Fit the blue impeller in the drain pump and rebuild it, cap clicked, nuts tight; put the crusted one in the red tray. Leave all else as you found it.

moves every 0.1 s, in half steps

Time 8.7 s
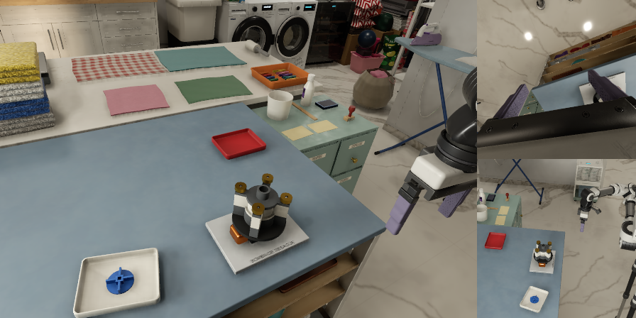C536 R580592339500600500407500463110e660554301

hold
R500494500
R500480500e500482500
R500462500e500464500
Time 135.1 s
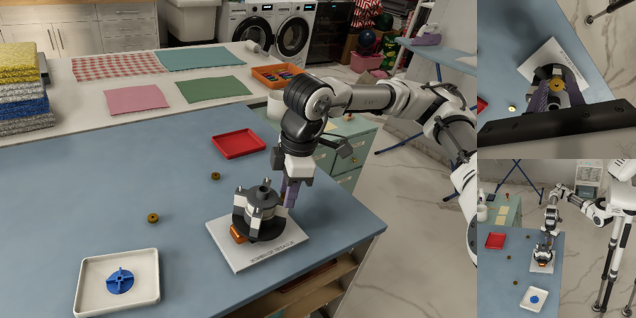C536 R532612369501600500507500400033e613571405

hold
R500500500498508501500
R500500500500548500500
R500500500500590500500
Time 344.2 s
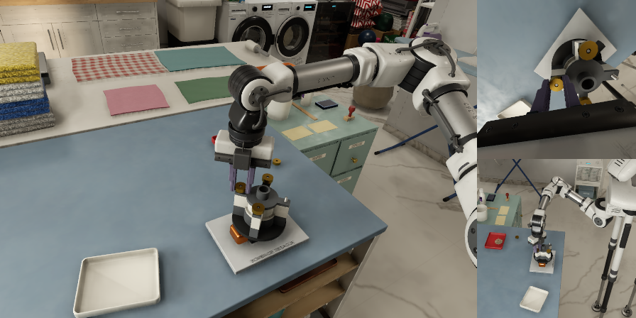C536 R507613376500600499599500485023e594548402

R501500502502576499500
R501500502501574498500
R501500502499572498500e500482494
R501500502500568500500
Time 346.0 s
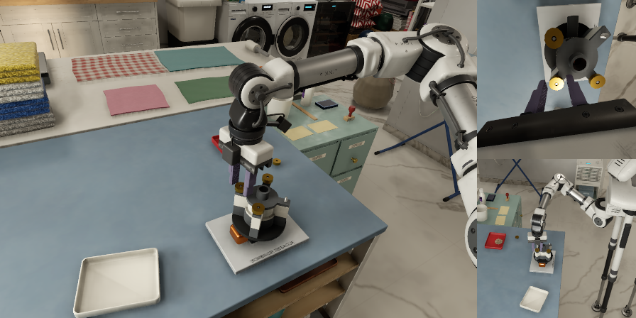C536 R507610376499600500565500424036e594541399

R512460530500462500500e521520509
R526470557500428500500e539536514
R539484580500410500500
R544494592500406500500
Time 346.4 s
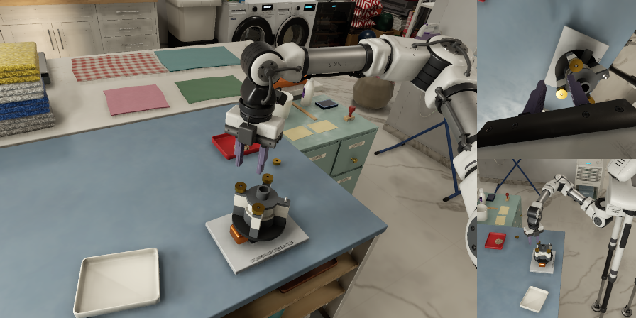C536 R513605388500600500593500463040e601547402

R548500597500406500500
R546502597500406500500
R546504597500404500500
R545506595502404499500
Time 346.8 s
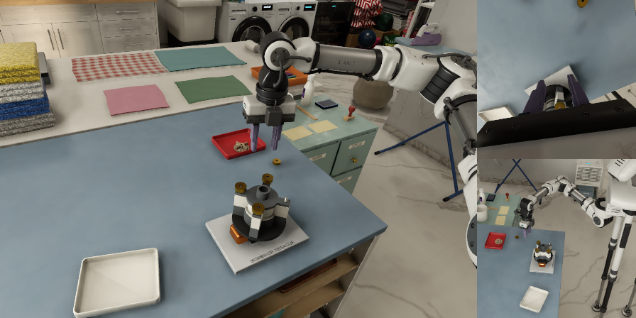C536 R522605408500600499596500529040e611555403

R545510595502404499500
R545516593500406500500
R545526593500406500500
R544538590500404500500
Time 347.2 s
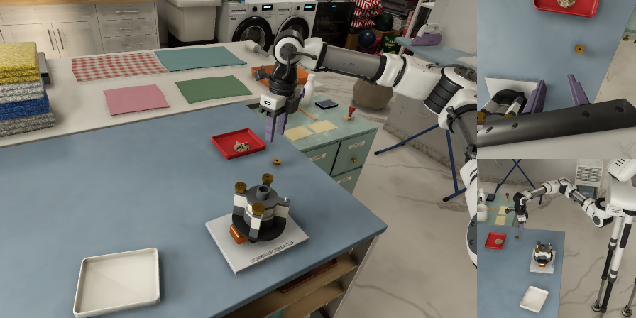C536 R531609427500600499558500581040e617561403

R539552580500404500500
R534566571500404500500
R526580555501404502500
R518588536501404502500e507558502
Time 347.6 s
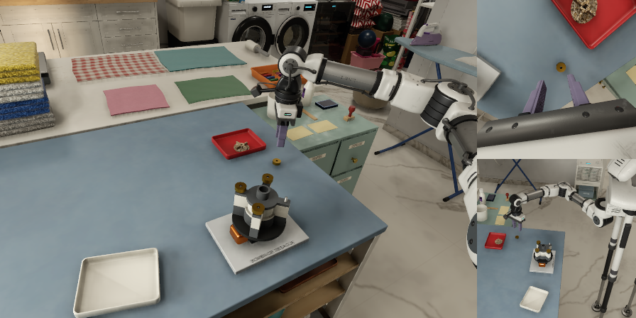C536 R537621440500600499503501600040e619570404

R509576518501404502500
R504558507502412499500
R501530502502442499500
hold
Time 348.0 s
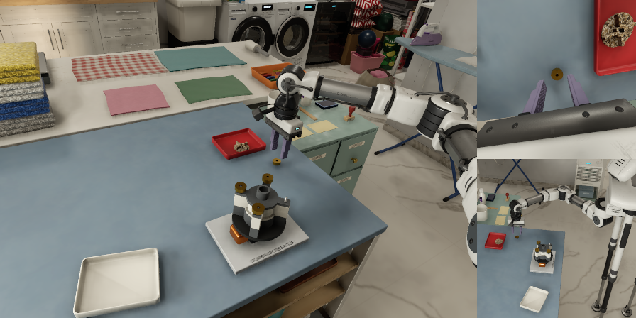C536 R538633443500600500447500585040e620577404

hold
hold
R500512500500500500500
R500526500500498500500
R500538500
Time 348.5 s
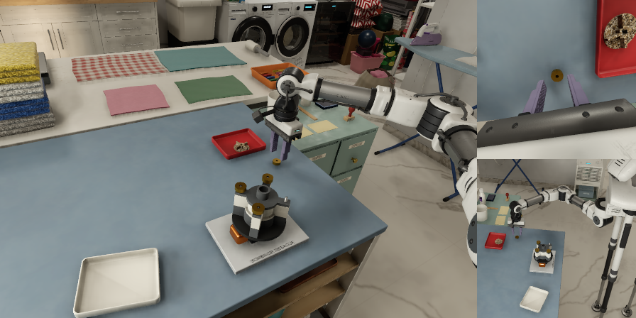C536 R538635443500600500446500584040e620578404

R498542501
R500538500
R500526500
R500514500
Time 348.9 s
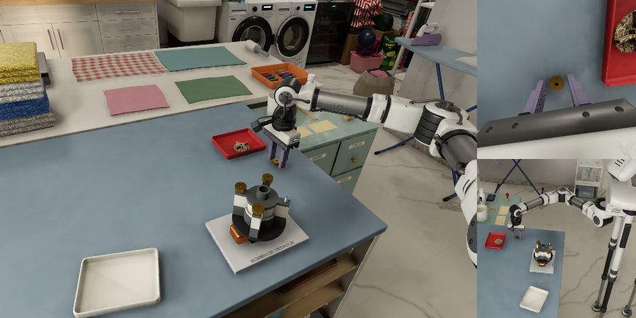C536 R538643443500600500446500584040e620582404

hold
hold
R500500500500500500460
hold
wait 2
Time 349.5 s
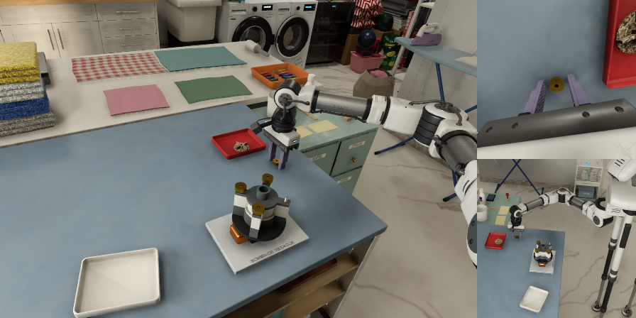C536 R538644443500600500446500584040e620582404

hold
hold
hold
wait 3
R500480500
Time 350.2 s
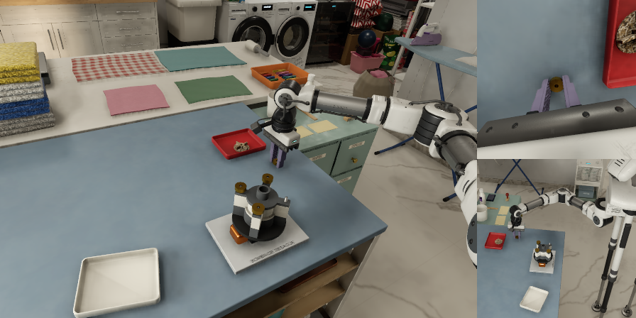C536 R538644443500600500446500584023e620582404

R499458498500494500500
R499430496501470502500
R500412492498444501500
R498398480498426501500
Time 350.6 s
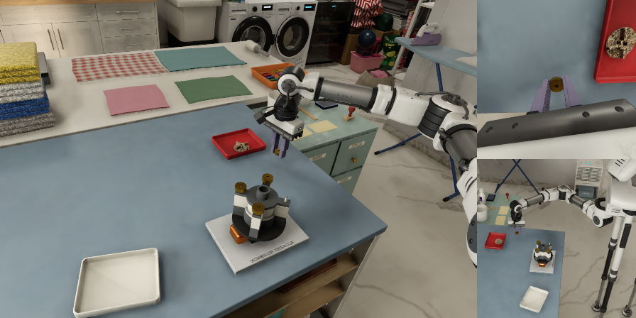C536 R538631442500600500431500572023e620576404

R495396466498418501500
R494402450500416500500
R494412433500416500500e507470496
R492428419500418500500e511478495
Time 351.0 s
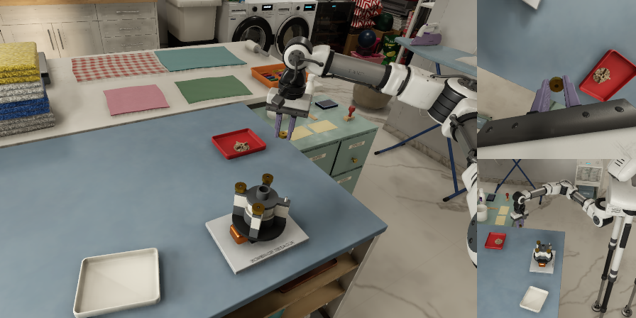C536 R537611432500600501402500521023e622566403

R491442407498418501500e512456490
R490458397498416499500e507452490
R488470391498416499500
R488484389498416501500
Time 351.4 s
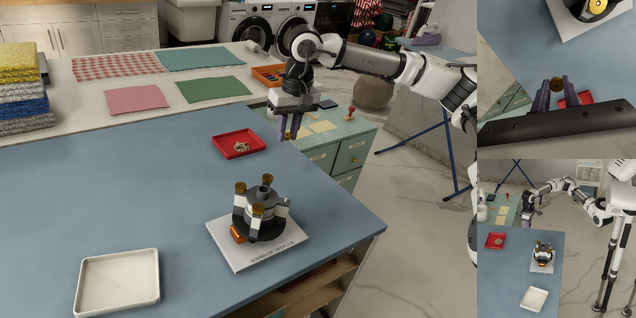C536 R536603415500600501405500470023e624559401

R488492389498418501500e498486499
R489498387498418501500e489474497
R489500385498416501500e482484501
R487500387498416501500
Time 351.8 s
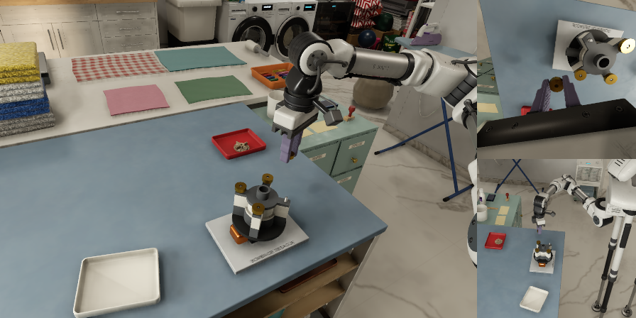C536 R533601389500600501443501418023e623556401

R488500396498416501500
R490500411498416501500
R492500436498422501500
R497500466498450501500
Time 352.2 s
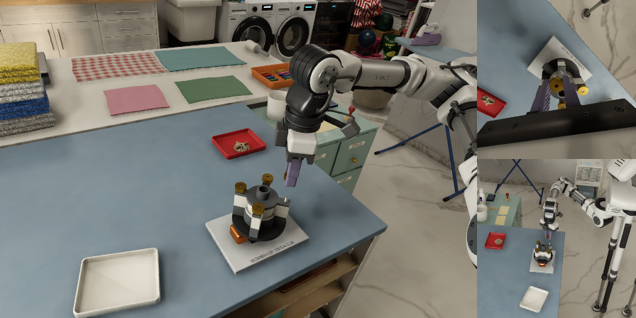C536 R532601371500600500498500400023e615559403

R499500488
hold
hold
R499522498
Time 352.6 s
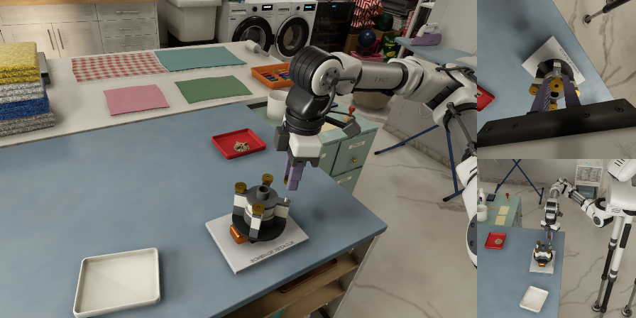C536 R532601369500600499506500400023e614560404

R501542496
R501548498502500499500
R500538500
R500530500
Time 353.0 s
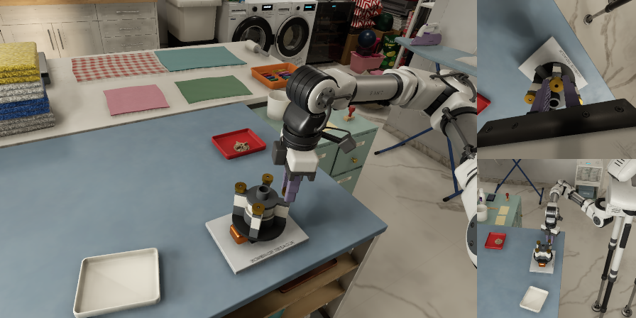C536 R532609369500600500506500400023e614564404

R500524500500506500500
R499516498500544500500
R499506498498584499500
R501504498498606499500
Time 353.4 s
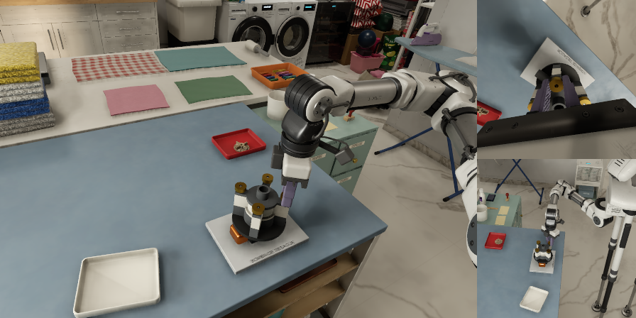C536 R532612369500600500478500402023e615563404

R501504498500612500500
R501504498500614500500
R500504500498614499500
R500504500498612499500
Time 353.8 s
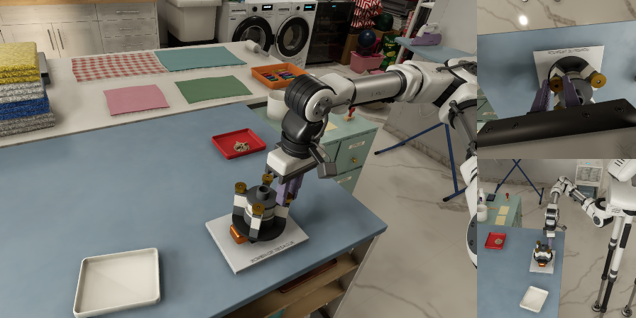C536 R531612369500600500416500446023e616557403

R500504500500612500500e505456488
R500504500500612500500
R500504500500614500500
R502504499499614498500e502480493
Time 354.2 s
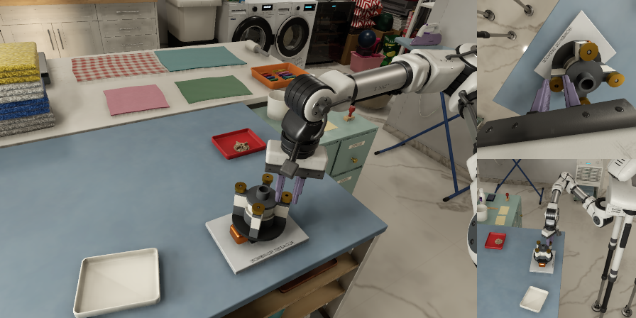C536 R531612369500600500402500521023e617548400

R502504501499614498500e501496498
R502504501499612498500e502498499
R502504501499612498500e499506502
R502504501499614498500
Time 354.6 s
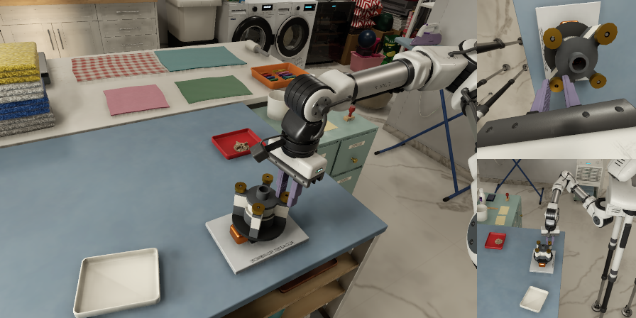C536 R531612369500600500446500584023e617547400

R502504501499614498500e500500500
R502504501499614498500e498504501
R502504501499612498500e500502500
R502504501499612498500e499506502
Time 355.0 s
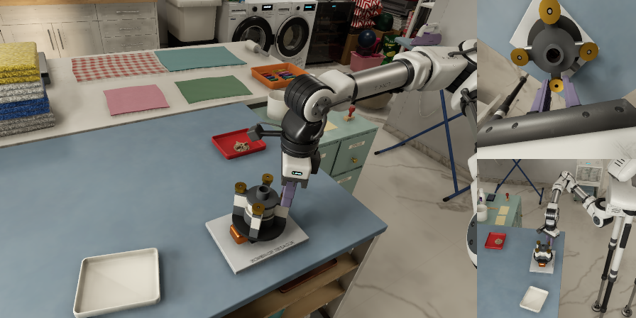C536 R531612369500600500521500598023e617547399

R502504501499614498500
R502504501499614498500e500500500
R502504501499614498500e501504502
R502504501499612498500e501502502
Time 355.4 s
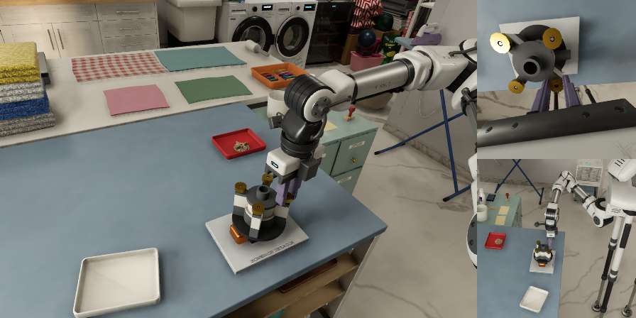C536 R531613369500600500584500554023e617547399

R502504501499612498500e501508504
R502504499499614498500
R502504499499614498500e501510504
R502504499499614498500e501504502
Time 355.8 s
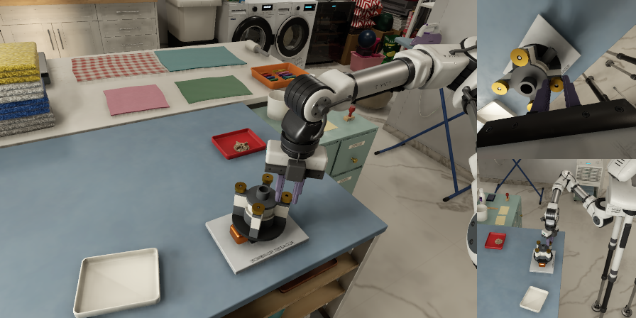C536 R531613369500600500598500478023e617546399

R502504501499606498500
R502504501500570500500
hold
hold
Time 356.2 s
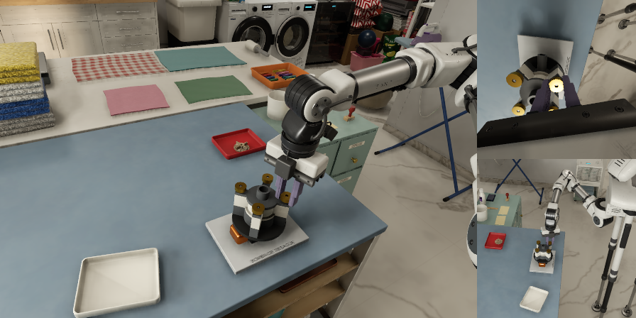C536 R531613369500600500575501434023e617544399

hold
R500500500
R500496500499502498510
hold
R501496502500500500500
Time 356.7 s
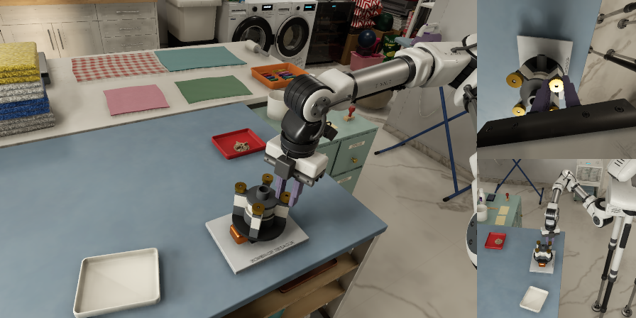C536 R531613369500600500575500434023e617544398

hold
hold
hold
R499500498500492500500
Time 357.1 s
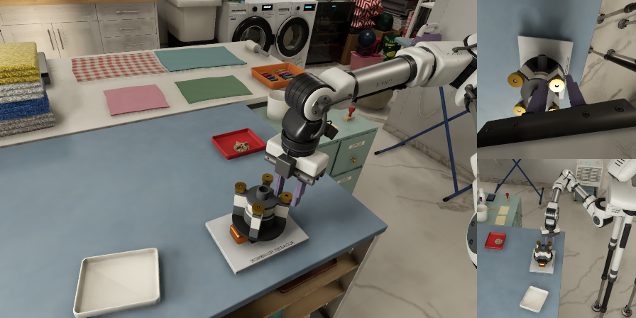C536 R532612370500600500575500434033e617544398

R499500498500454500500
R500500500500410500500e498540515
R500500500500386500500
R500500500500380500500
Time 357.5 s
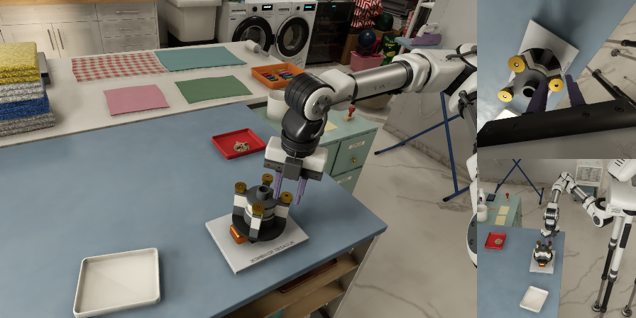C536 R531612369500600500595500470033e617550401

R500502500500380500500
R500500500500380500500e493546512
R500500500500380500500
R500500500500378500500
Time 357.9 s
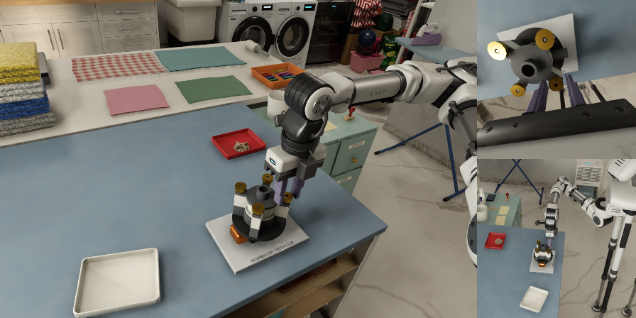C536 R532612369500600500580500560033e616559403

R500502500500378500500
R499502498500380500500
R500500500500380500500e491540507
R500500500500380500500e493528504
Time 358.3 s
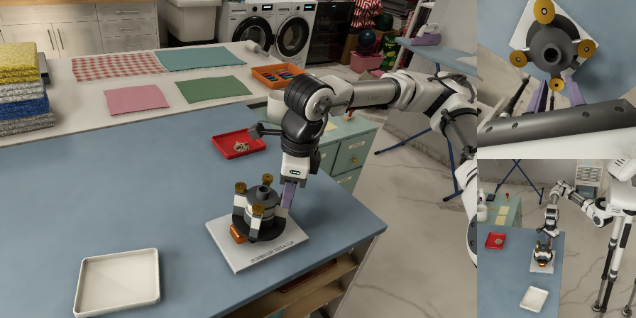C536 R532612369500600500508500600033e614566404

R500500500498380501500e502498499
R500500500498380501500
R500500500500380500500
R500500500501380502500e504496499
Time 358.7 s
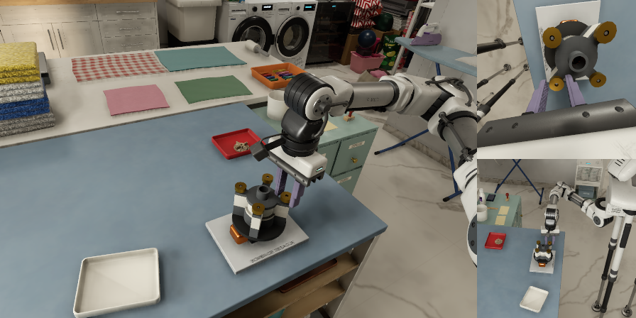C536 R532612369500600500431500572033e614568405

R500500500500380500500
R502500499500380500500
R499500498498380501500e500500500
R498502501498380501500e499490498
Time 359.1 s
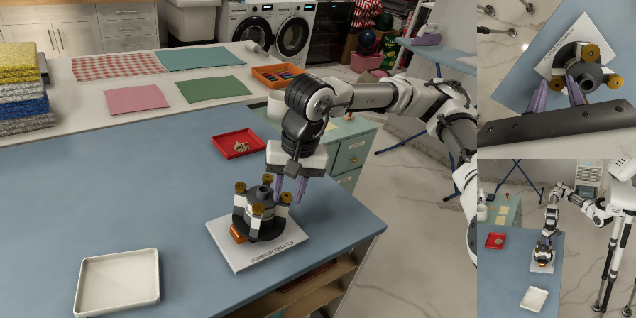C536 R532612369500600500400500496033e614568405

R500500500500380500500
R500500500500380500500e502490499
R500500500500380500500
R500500500500380500500
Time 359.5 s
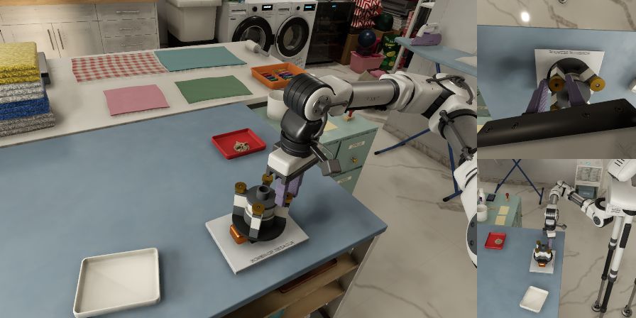C536 R531612369500600500429500430033e614566404

R500500500499378502500
R500500500498386501467
R500500500500426500500
hold
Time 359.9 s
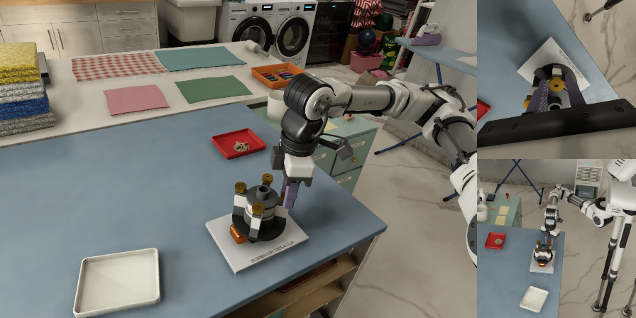C536 R531612369500600499505499400033e613572405

hold
hold
R502500499500500500500
R502500499500508500500
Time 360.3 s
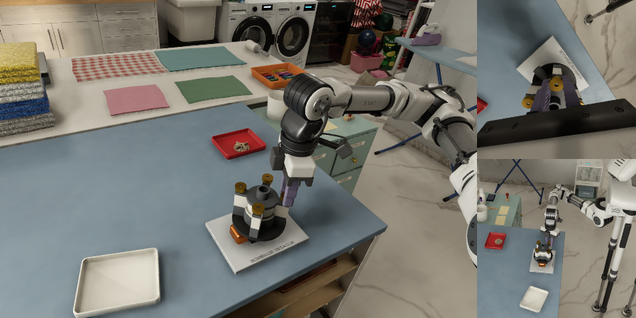C536 R531612369500600500507500400023e613572405

R502500499500546500500
R502500499500590500500
R500500500500616500500
R502500499499622498500
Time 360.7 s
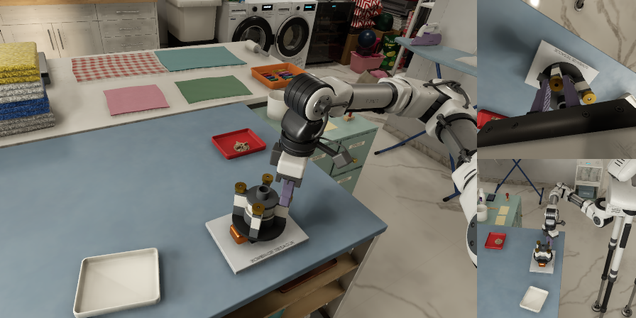C536 R531612369500600500457500410023e614568405

R502500499499622498500
R502500499499620498500
R502500499499620498500
R502500499499620498500
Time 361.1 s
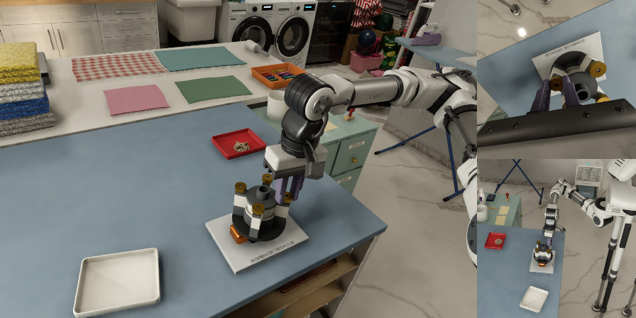C536 R531612369499600500404499473023e616561404

R502500499499620498500
R502500499499620498500
R501500502499620498500
R501500502499622498500
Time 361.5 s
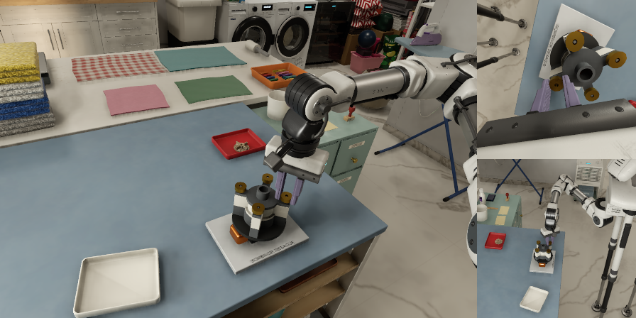C536 R531612369499600500416499554023e617553401

R501500502499622498500
R501500502499620498500e502478493
R501500502499620498500e499488496
R501500502499620498500e498500501
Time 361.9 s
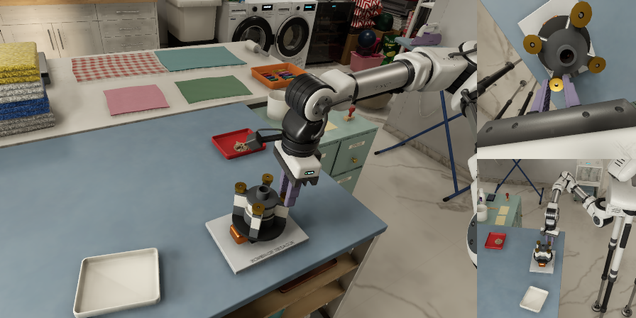C536 R531612369499600500485500599023e617547400

R501500502499620498500e498498501
R501500502499620498500e498496499
R501500502499622498500e498502501
R501500502499622498500e499494498
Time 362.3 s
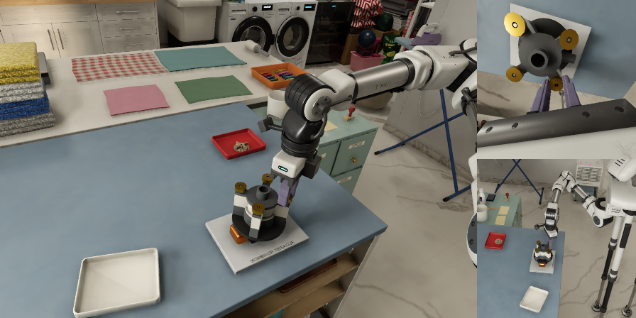C536 R531612369500600500564500577023e617547400

R501500502499620498500e499504502
R501500502499620498500e499494498
R501500502499620498500e501504502
R501500502499622498500e500498500
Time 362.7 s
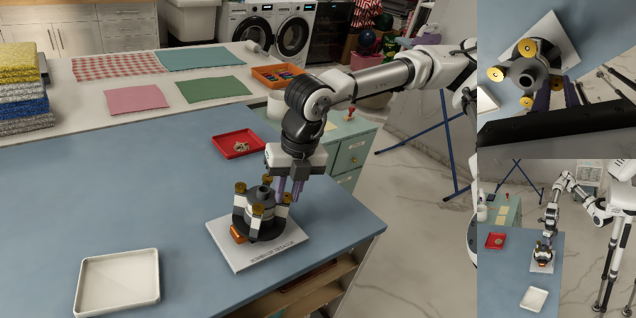C536 R531612369500600500600500503023e617547399

R501500502501620498500
R502500501501612498510
R502500501499574498500
hold
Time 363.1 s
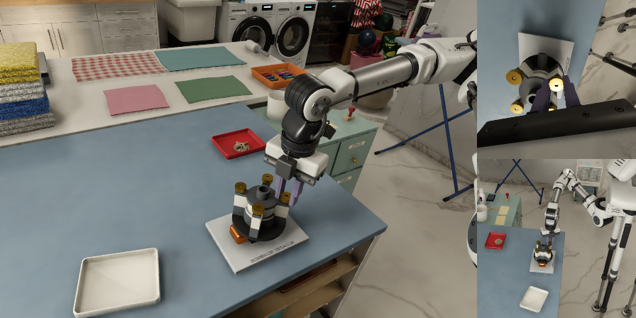C536 R531612369500600500577500436023e617541397

R502500501499506498500
Re499504502
hold
hold
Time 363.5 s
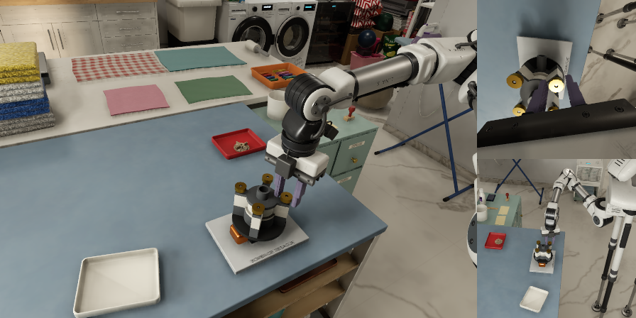C536 R532612369500600500575500433033e617542397

hold
hold
R498500501500452500500
R498500501501406502500
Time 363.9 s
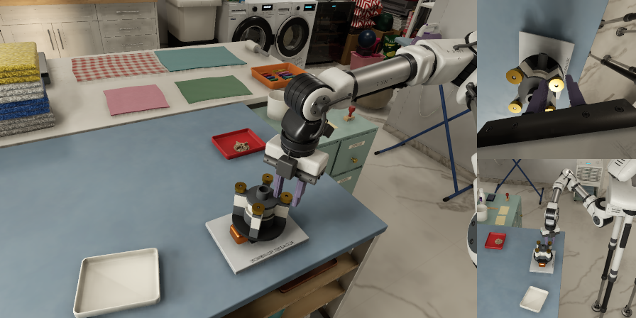C536 R531612369500600500587500451033e617543398

R500500500501382502500e499550517
R502500499500380500500
R500500500500380500500
R500500500500380500500
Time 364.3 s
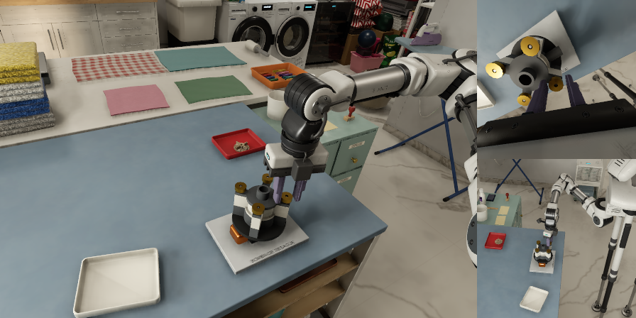C536 R532612369500600500595500532033e617552401

R500500500500380500500e496548514
R500500500500380500500
R499502498500380500500
R500500500501380502500
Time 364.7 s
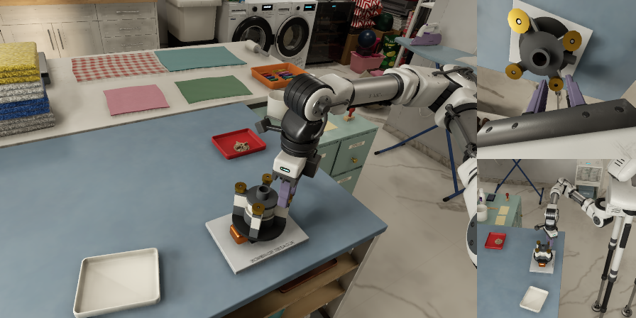C536 R532612369500600500539500592033e615561403

R500500500498378501500
R500500500500380500500
R498500501500380500500
R499500498500380500500e501504502
